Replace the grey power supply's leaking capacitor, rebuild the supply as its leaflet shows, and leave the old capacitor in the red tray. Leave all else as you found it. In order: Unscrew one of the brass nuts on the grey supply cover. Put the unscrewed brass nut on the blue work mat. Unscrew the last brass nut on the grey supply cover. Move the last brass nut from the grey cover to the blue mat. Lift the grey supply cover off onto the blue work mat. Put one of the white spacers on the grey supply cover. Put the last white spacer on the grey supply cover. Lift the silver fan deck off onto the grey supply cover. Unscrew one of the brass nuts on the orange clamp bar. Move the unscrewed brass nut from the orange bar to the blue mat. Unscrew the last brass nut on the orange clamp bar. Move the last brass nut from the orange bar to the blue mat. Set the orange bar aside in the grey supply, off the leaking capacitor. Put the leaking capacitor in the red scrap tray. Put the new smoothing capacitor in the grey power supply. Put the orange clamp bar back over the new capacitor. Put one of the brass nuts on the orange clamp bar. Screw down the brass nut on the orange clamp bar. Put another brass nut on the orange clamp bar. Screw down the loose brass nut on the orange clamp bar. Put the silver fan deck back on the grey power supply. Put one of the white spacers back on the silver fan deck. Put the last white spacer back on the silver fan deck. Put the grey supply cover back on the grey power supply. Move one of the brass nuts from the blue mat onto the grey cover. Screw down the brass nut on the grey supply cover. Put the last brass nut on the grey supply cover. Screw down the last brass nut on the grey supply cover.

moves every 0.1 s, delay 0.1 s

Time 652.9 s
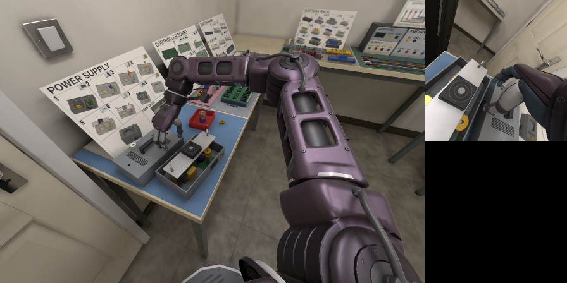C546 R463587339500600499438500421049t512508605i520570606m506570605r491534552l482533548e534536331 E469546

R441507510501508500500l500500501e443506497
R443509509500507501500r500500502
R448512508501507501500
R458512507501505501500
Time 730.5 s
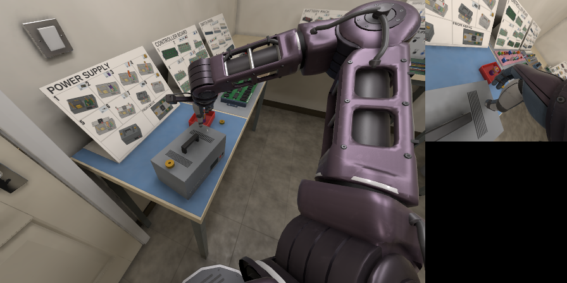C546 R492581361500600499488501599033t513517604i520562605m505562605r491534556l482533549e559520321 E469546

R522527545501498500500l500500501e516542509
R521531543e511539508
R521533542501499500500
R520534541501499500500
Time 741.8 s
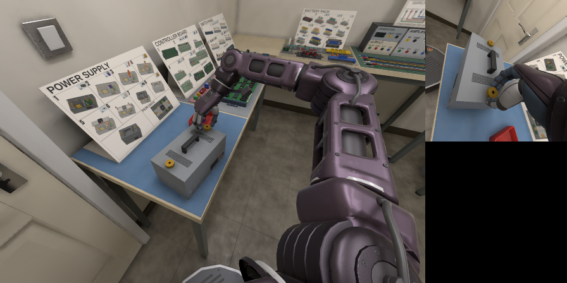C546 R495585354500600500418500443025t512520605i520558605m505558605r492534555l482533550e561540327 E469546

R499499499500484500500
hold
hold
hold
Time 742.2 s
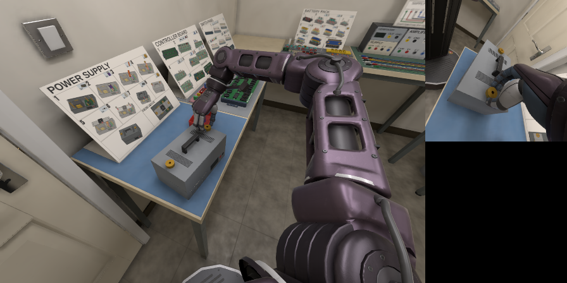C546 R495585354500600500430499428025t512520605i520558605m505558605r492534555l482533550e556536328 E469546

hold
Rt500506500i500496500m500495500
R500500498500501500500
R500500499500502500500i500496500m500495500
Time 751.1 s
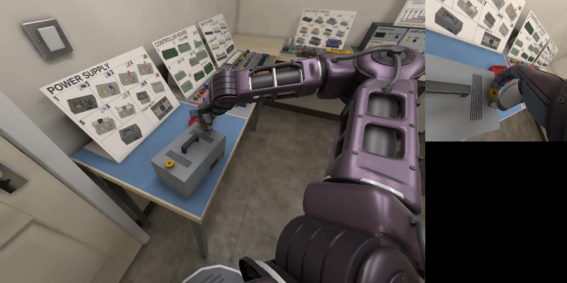C546 R495585353501600499441501581025t512520605i520557605m505558605r491535549l482534543e573533318 E469546

R500499500500446501500i500501500m501500500r500499503l501499505
R500500500501448501500r500500502e503518502
R499500500501447501500r500500502l500500503
R500500500500445500500r500500502l500500501
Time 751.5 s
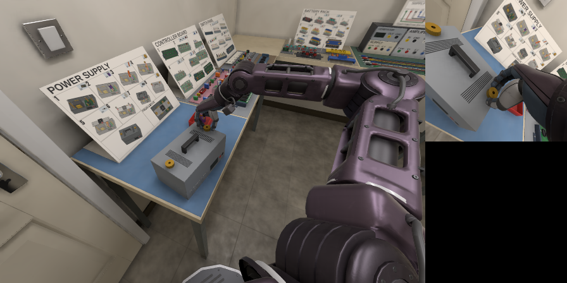C546 R495586354500600500402500522025t512520605i520558605m506558605r492534552l482533548e576539319 E469546

R499499499500443500500l500500501
R498499498500447501500r500500502l500500501
R498500498500458501500
R499500498500467500500r500500502
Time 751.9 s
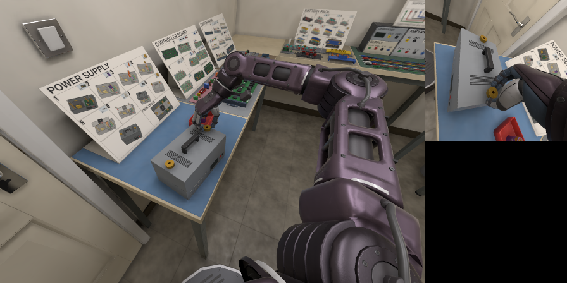C546 R495585354500600500411499454025t512520605i520558605m506558605r492534554l482533549e565541325 E469546

R499500498500471500500e475490509
R499500499501476500500e476478506
R500498500501486500500
hold
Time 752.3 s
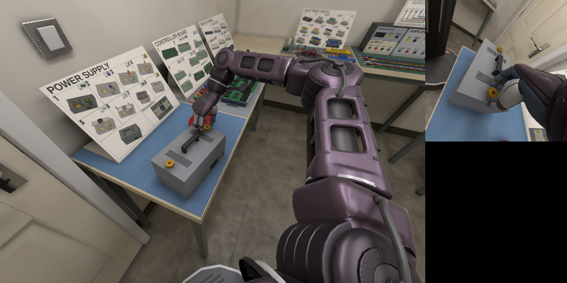C546 R495585354500600500430500429025t512520605i520558605m506558605r492534555l482533549e557536327 E469546

hold
R500500499
hold
hold
Rt500505500i500496500m500495500l501499501
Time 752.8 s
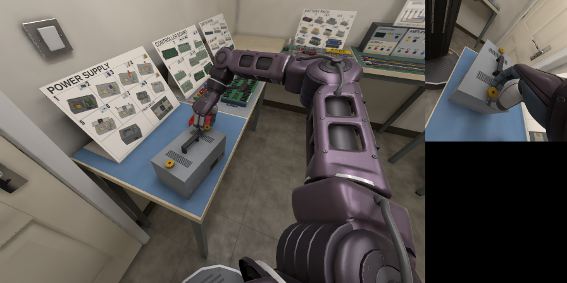C546 R495585354500600500430500429025t512520605i520558605m506558605r492534555l482533549e557536327 E469546

R500500498500501500500
Rt500505500i500496500m500495500
R499499499500502500500t500500499i500496500m500499500
R499499499i500498500
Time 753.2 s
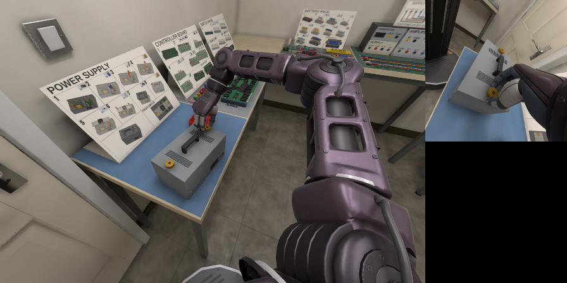C546 R495585353500600500429499429020t512522605i520555605m506555606r492534556l482533550e557536327 E469546

R500500499500503500500t501507498m500496498l500500499
R500500499500513500500t501514497i499497499m499494498r500500497l500500498
R500499499501526499500t502518496i499495498m499492497e521497491
R500499498501539499500t501516496i499494498l501500498
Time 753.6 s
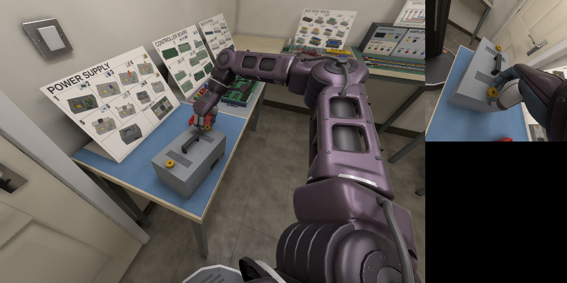C546 R495586354500600500418500443017t512524604i520554605m505554605r492534554l482533549e561536326 E469546

R500499498500548500500t502514496i499493498r500500498l501500498
R499499498500553501500r500500498
R499499499500554501500r500500498l500500498e529503483
R499499499500553501500
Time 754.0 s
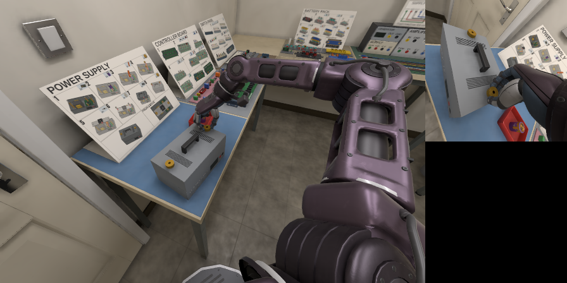C546 R495586354501600500400501508017t511525604i520554605m505554605r492534551l483533547e574535319 E469546

R499499499500551501500r500500498l500500498e512503492
R499499498500551500500e503504498
R499499499500551500500
R499499499500553500500m500492497r500501498l500501499
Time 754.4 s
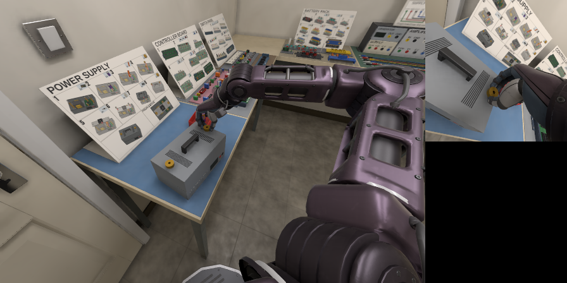C546 R495585353500600500428500569016t511525604i520554605m505554605r492534550l482533545e576536317 E469546

R499499499500555500500
R499499499500555500500e464476514
R498500499500555499500e453462512
R499499499500555499500t504513497r500501499l500501499e443451506
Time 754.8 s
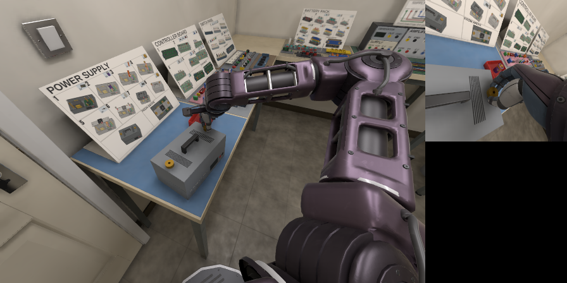C546 R494586353499600499493500600016t511525604i520554605m505554606r492535548l482534544e563527322 E469546

R499499499500555499500e437449499
R500498500500541499500e450463496
R500498500500521498500
hold
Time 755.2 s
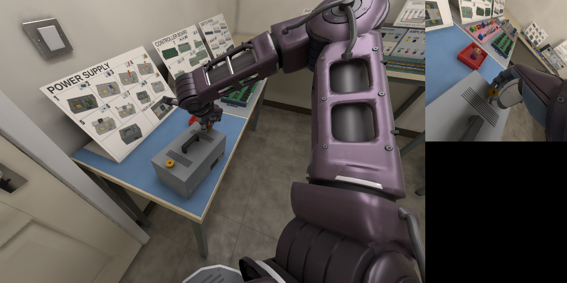C546 R495585354499600500545500589017t511525605i520554605m505554606r492535547l482535543e546513322 E469546

R500499499500501499500
hold
hold
R499499499500498500500t502509497i499495498m500495498e500497498
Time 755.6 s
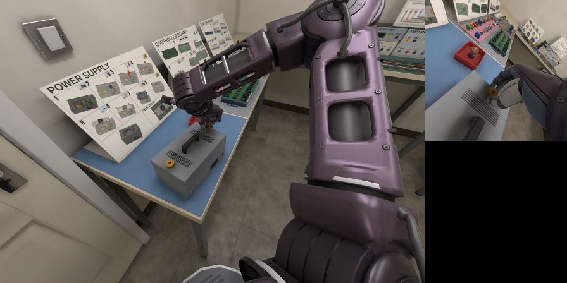C546 R495586354500600500546500589017t512524605i520554605m505554605r492535547l482535543e545513322 E469546

R499499499500493500500t501502500i500499500m500499500e504495496
R499499499500475500500t500498500i500502500m500502500
R499500499500456500500t500497500i500504500m500504500
R499500498500444500500t500496500i500504500m500504500e562538498
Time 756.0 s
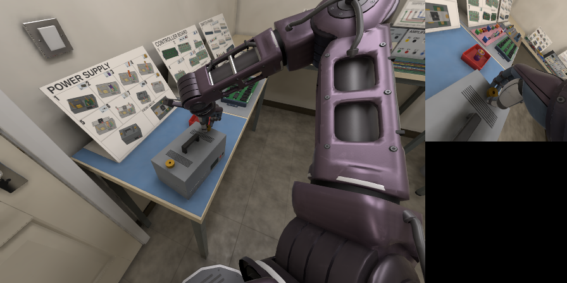C546 R495585354500600500516500599021t512522605i520556605m505556606r492535547l482535543e553513320 E469546

R500500498500441500500e566555497
R501500500500441501500i500501500e559561494
R501499500501442501500r500500501l500500501
R501499500501444501500t501500500r500499504l500499503
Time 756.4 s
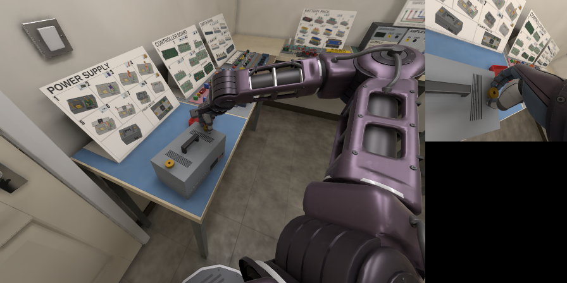C546 R495586353500600499441501581026t512519605i520558605m505559606r492535548l482535543e573533318 E469546

R500499499501447500500r500499503
R499500500500448500500m501500499r500499505l500499505e503518502
R499500500500447500500t500501499
R500500500500445501500r500499504l501499503
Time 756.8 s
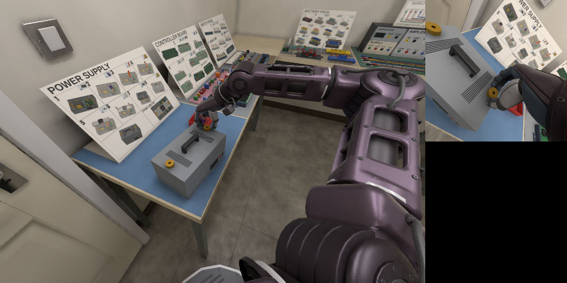C546 R495586354501600500402501521026t512520605i520558605m505558605r492534553l482533548e575539319 E469546

R499499499500443501500t500501500r500500502l500500501
R498499498500448501500r500500502l500500501
R498499498500458501500l500500501
R499500499501467500500
